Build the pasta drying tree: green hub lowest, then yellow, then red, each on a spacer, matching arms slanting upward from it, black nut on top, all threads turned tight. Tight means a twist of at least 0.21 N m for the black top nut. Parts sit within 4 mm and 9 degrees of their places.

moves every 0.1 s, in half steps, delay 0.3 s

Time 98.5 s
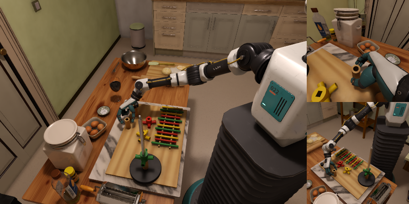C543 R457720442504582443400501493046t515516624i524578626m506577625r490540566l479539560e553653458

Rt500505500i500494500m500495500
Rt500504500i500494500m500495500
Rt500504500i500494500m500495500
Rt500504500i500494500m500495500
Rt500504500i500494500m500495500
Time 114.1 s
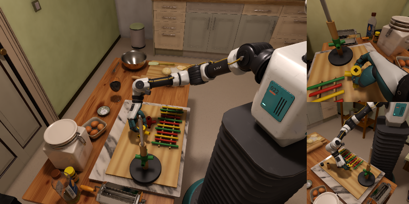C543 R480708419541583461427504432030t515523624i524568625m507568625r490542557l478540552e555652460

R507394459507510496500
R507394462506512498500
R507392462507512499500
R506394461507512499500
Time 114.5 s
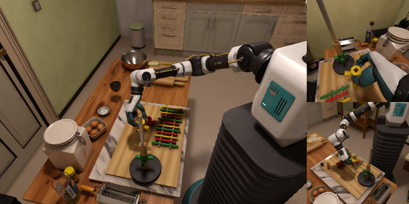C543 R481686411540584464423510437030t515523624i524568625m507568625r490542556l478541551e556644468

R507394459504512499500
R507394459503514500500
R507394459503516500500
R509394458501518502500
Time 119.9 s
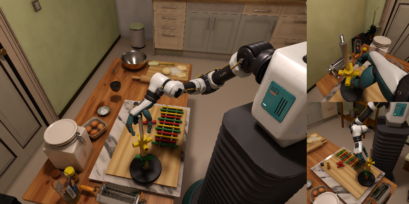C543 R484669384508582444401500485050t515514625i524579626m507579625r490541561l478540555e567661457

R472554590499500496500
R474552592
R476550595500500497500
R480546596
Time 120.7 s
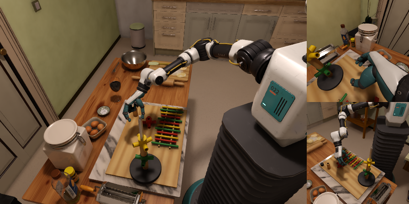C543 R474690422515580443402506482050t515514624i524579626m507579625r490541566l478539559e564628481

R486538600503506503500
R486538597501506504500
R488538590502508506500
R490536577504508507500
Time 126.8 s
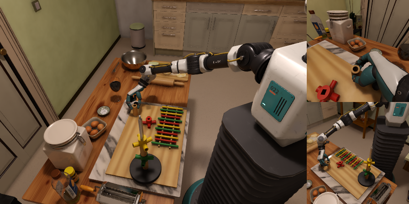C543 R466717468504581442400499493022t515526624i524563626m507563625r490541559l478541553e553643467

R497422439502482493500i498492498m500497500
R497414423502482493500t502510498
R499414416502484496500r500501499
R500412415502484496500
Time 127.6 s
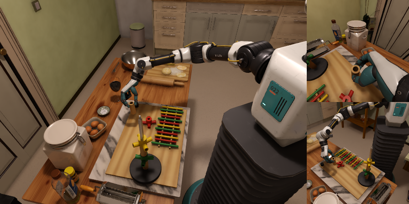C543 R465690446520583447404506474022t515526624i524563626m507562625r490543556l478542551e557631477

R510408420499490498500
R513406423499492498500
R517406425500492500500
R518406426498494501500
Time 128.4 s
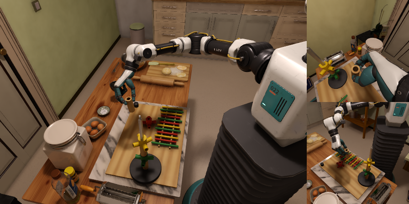C543 R470653414528582451408508461022t515526624i524563626m507562625r490543556l478542551e553620479

R529408424498498504500
R534414423498498504500
R537420420498498504500
R538434419498500504500
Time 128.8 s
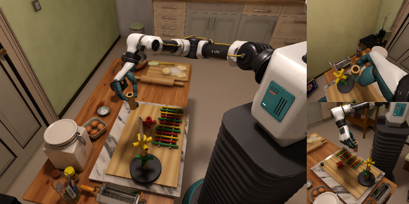C543 R475634399528582451409506459022t515526624i524563626m507562625r490543556l478542551e548624474

R537452420497502505500
R529480435498502504500
R520502456500500503500
R510506478
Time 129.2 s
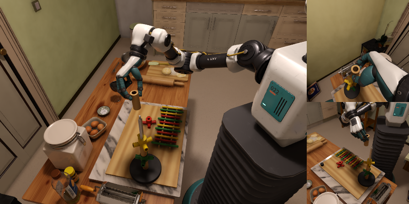C543 R482620383525583450409503459022t515526624i524563626m507562625r490543556l478542551e537635459

R505502490
hold
hold
hold
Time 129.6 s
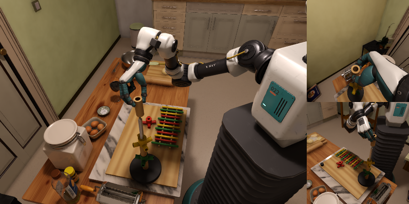C543 R485620376523583449409501459022t515526624i524563626m507562625r490543556l478542551e532643445

hold
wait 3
R502500499
hold
hold
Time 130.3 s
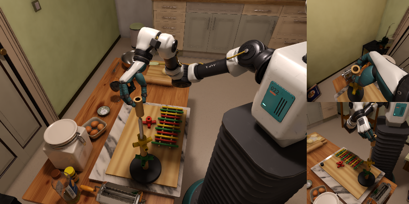C543 R485620375523583449409501459022t515526624i524563626m507562625r490543556l478542551e532644444

hold
R503504497502500506500
R503512497502500509500
R503520497502500506500
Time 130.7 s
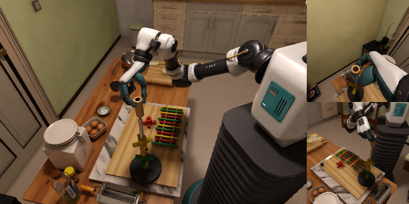C543 R485620376523583449409501459022t515526624i524563626m507562625r490543556l478542551e532644445

R502524496
R502526496
R502528496
R503532497
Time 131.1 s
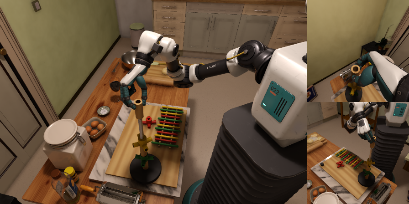C543 R485623376520585451409498459022t515526624i524563626m507562625r490543556l478542551e534646446

R503538497
R502552499
R502566499
R503576497
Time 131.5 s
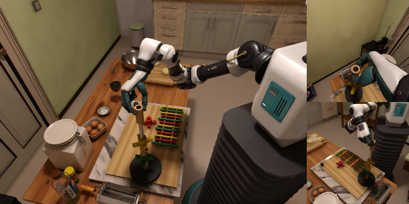C543 R485630375520585451409498459022t515526624i524563626m507562625r490543556l478542551e538649447

R502574496
R502564496
R500550497
R502534499
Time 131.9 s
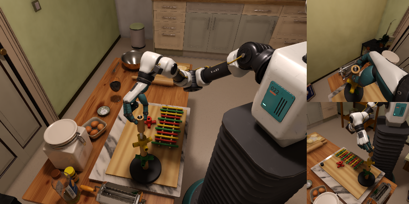C543 R485645376520585451409498459022t515526624i524563626m507562626r490543556l478542551e546655449

R502522499
R502508499
R500502497t500510498l500500499
hold
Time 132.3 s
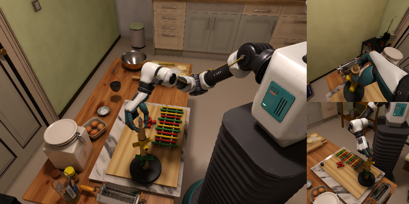C543 R485655376520584450409498459022t515526624i524563626m507562626r490543556l478542551e552660447

hold
hold
Rt500505499i499496499m500499499
R502498499497500500500t501500500i500500501m500499500
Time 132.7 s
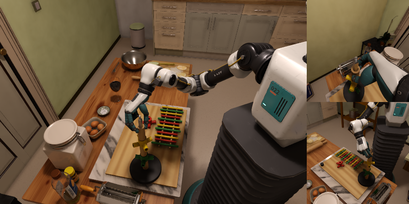C543 R485656376520585450409498459022t515526624i524563626m507562625r490543556l478542551e553661447

R501498502t500498500i500502500m500502500
R500496503t500496500i500504499m500504500
R495490512t500490500i500513499m500513500r500499502l500499501
R490482525500502500500t500487500i500516499m500516500r500498505l500499503
R486480536500508500500t500493500i500512500m500512500r500499504l501498506
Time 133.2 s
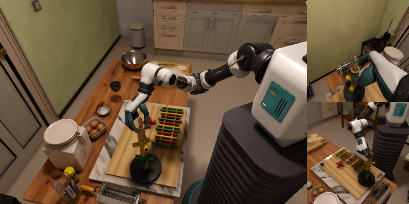C543 R485656376520584449409497459025t515524625i524565627m507563625r490543556l478542551e554660449

R486484542500516500500i500504500r500497504
R488498545500532500500t500501500r500498504l501500502
R492514546500546500500l501500502
R498530544498556501500
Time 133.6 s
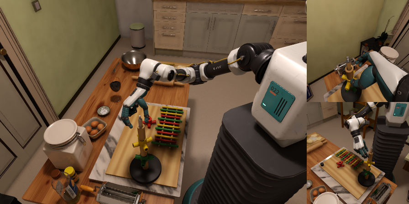C543 R482653382518584449407497463051t515513625i524580626m507579625r490542560l478540555e553652458

R501542541498558501500r500500502l500500502
R504550541498558501500l500500502
R505554543498560501500
R508556543500560500500r500501501
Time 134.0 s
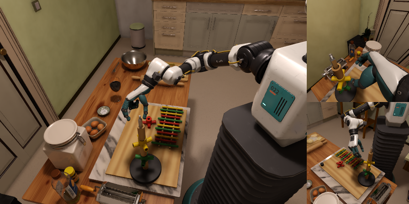C543 R480657392500584445400497495051t515514625i524579626m507580625r490540564l479539557e560642472

R510558545499560498500
R511560546499560498500
R512562548500560500500
R514562549500560500500
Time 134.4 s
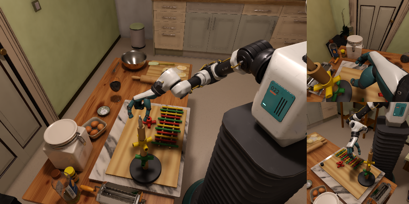C543 R480668402477583449407497536050t515514625i524579626m507580625r490540566l479539559e574656465

R514562549499560498500
R514562549499560498500
R515562551499560498500
R515560551500560500500
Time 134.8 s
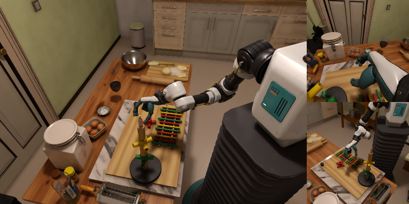C543 R482681413458582462430497571050t515514625i524579626m507580625r490540566l479539559e587671447

R513560552500560500500
R513560552500560500500
R513558552500560500500
R515560553500560500500
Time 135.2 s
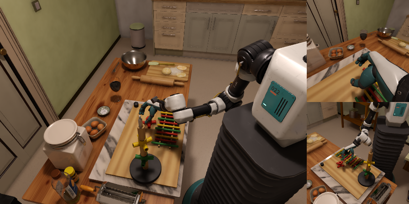C543 R485694425446582482466499594050t515514625i524579626m507580625r490540566l479539559e593677435

R513560555499558498500
R511556552500556500500
R508548546500550500500
R506538534500538500500
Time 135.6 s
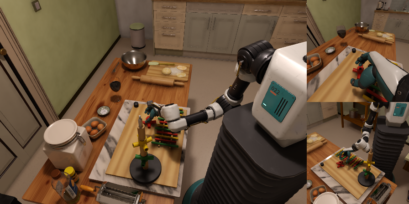C543 R488707438443582505508499600050t515514625i524579626m507580625r490540566l479539559e591678430

R504526523500526500500
R504512510500514500500
R501502502
hold
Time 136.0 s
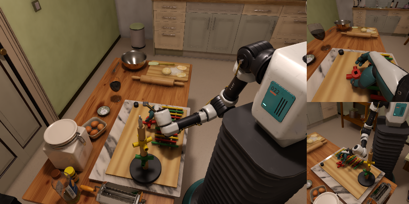C543 R489717447447582523539500592050t515514625i524579626m507580625r490540566l479539559e583678428

hold
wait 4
R500510500
R498522501499500498500
R497528500
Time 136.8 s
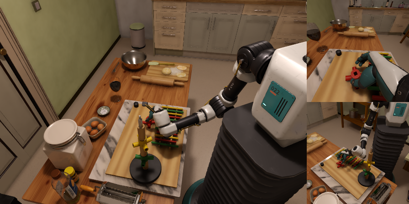C543 R490718448448582525543500590050t515514625i524579626m507580625r490540566l479539559e582678427

R499526498
R500520497
R502514499
R502506499
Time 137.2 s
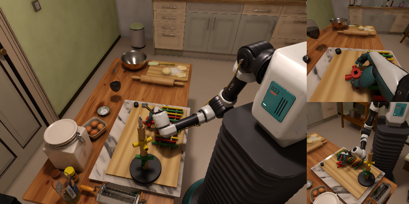C543 R489722449449582524543500590050t515514625i524579626m507580625r490540566l479539559e581678427

hold
hold
hold
hold
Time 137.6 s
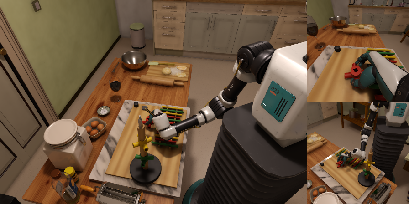C543 R489726449449582524543500590050t515514625i524579626m507580625r490540566l479539559e581679426

R499496498
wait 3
Rt500505500i500494500m500495500
hold
Rt500505500i500494500m500495500
Rt500505500i500493500m500495500
Rt500504500i500493500m500495500
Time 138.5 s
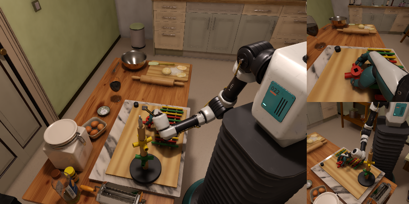C543 R489726449449582524543500590049t515515625i524578626m507579625r490540566l479539559e581679426

Rt500504500i500493500m500495500
Rt500505500i500493500m500495500
Rt500500499i500498499m500495500
Rm500494500
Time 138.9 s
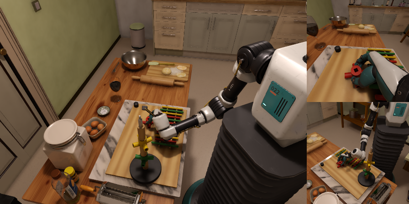C543 R489726449449582524543500590034t515521625i524569626m507571625r490540566l479539559e581679426

Rt500507499i499494499m500499499
Rt501513499i499493499m500499499r500500498l500500498
Rt501514498i499493499m499498498r500500497l501500497
R500492497
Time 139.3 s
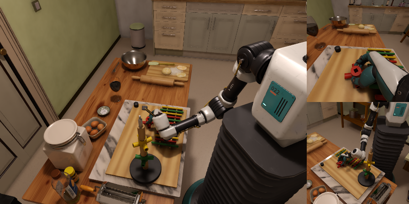C543 R489726449449582524543500590032t515520624i524567626m507567626r490540566l479539559e581679426

R502480499t501511498i499492498m500496499r500500497l501501498
R500478500m500496499r500500497l501500498
R502486499
Rt502511498r500500497l500500498
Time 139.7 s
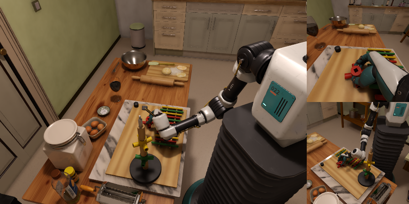C543 R489725449449582524543500590030t514522625i524566626m506567625r490540563l479539557e581679426

R500496497
Rr500501497l500500498
hold
Rl500501498
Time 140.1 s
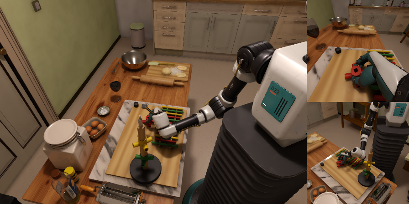C543 R489723449449582524543500591030t514522625i525566626m506567625r490540560l479540554e581678427

R500486497500496500500r499501498
R499466498502488499500
R493440495506474495500
R484418488509460492500r500502499l500501499
R475402477509450492500
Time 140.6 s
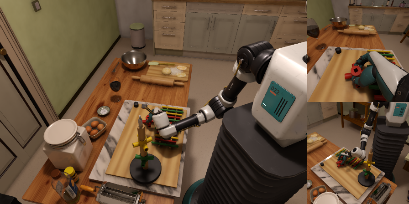C543 R489722448448582524542500591030t514522625i525566626m506567625r490541557l479541552e581678427

R468396469508444491500
R463394463505442490500
R463396458504442489500
R464396452501442489500
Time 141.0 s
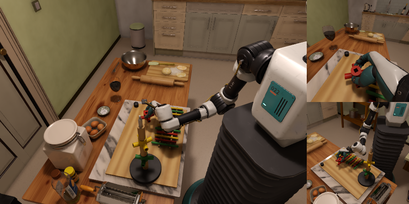C543 R486707446448584514517494598030t514522625i525566626m506567625r490543556l478542551e584677433

R465398448499442490500
R468400445498442491500
R473402444498440491500
R476400439495440491500
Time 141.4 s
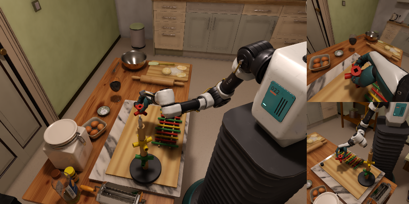C543 R478686437452588495475492597030t514522625i525566626m506567625r490543556l478542550e579673442

R482402436493440492500
R488406434492440494500
R494406429492440494500
R500408426490442495500
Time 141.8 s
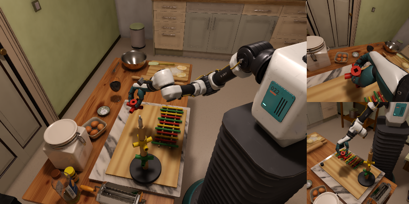C543 R473666425464590475437497578030t515522625i525566626m506567625r490543556l478542550e567663454

R505412424489442496500
R511416424489442496500
R516418420487442498500
R520424416487442501500
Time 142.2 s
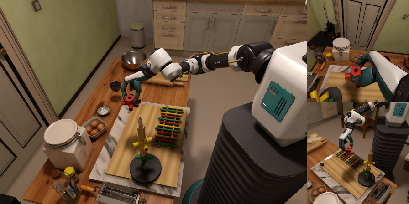C543 R472647411483590459410503544030t515522625i525566626m506567625r490543556l478542550e555640470

R526432414486440502500
R532446414487442503500
R534462417488446505500
R529484430491458505500
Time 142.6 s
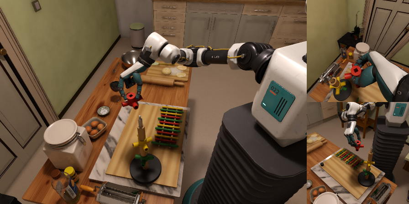C543 R477631395503586449400506503030t515522625i525566626m506567625r490543556l478542550e546635468

R518502447493472504500
R509510468496484501500t503511498
R504508486
hold
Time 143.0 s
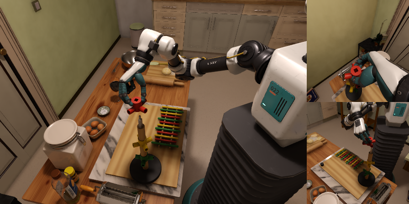C543 R484623379521583448406502466030t515522625i525566626m506567625r490543556l478542550e537642453

R502498499
hold
hold
hold
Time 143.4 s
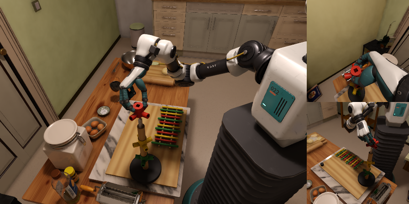C543 R485625375524582448409501459030t516522625i525566626m506567625r490543556l478542550e536646448

hold
hold
hold
R505496496
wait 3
R503506497500496503500
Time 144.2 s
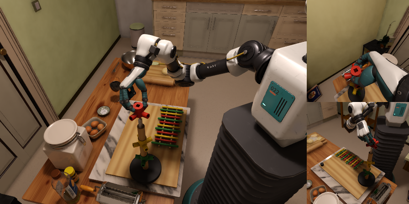C543 R485625375524582448409501459030t516522625i525566626m506567625r490543556l478542550e536646448

R505516496498494504500t501511498
R505524496
R503528497501498502500
R503528497
